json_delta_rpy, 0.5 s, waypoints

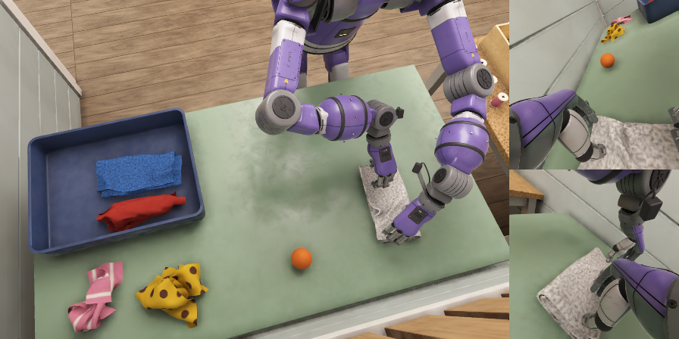R 484 -18 51, 0 0 -100, 99 11 0, 41, tips 15 19 124, 21 74 125, 4 75 125, -12 75 122. L 653 -35 52, 0 0 -100, -55 84 0, 40, tips 15 -19 124, 21 -74 126, 4 -74 125, -12 -75 121. Base. Camera 759 -491 1040, -36 10 -93, 25 97 1

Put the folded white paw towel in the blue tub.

{"right": {"position": {"x": 0.0, "y": 0.0, "z": -26.0}, "rotation": {"roll": 0.0, "pitch": -0.1, "yaw": -0.1}, "thumb": {"thumb_x": 0.1, "thumb_y": -0.3, "thumb_z": 0.0}, "index": {"index_x": 0.0, "index_y": -0.3, "index_z": 0.0}, "middle": {"middle_x": 0.0, "middle_y": 0.1, "middle_z": 0.0}, "ring": {"ring_x": 0.0, "ring_y": 0.1, "ring_z": 0.0}}, "left": {"position": {"x": 0.0, "y": 0.0, "z": -28.0}, "rotation": {"roll": 0.0, "pitch": 0.1, "yaw": -1.3}, "thumb": {"thumb_x": 0.2, "thumb_y": -0.8, "thumb_z": 0.1}, "index": {"index_x": 0.0, "index_y": -0.1, "index_z": 0.0}, "middle": {"middle_x": 0.0, "middle_y": -0.1, "middle_z": 0.0}, "ring": {"ring_x": 0.0, "ring_y": -0.1, "ring_z": 0.0}}, "base": {"forward": 0.0, "left": 0.1, "turn_left": 0.0}}
